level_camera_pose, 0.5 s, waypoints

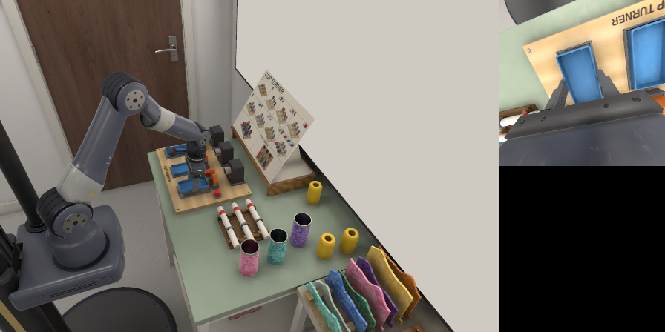R -176 924 976, -14 99 -5, -37 0 93, 57. Base. Camera 977, 3 65 76, 100 -5 0
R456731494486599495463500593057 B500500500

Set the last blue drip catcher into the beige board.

R456734494487599495463500593047
